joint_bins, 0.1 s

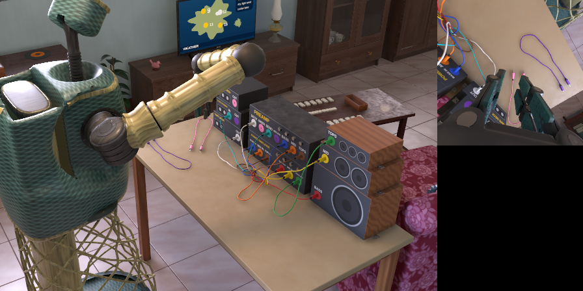R joints 115 12 64 105 110 66 -131, 636 133 221, 0 -1 -100, -55 83 -1, 30. Torso joints 648. Base. Camera -526 -1670 1350, 49 70 -52, 83 -56 1

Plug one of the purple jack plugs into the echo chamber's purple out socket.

124 122 131 129 125 127 117 68 128 128 128 128
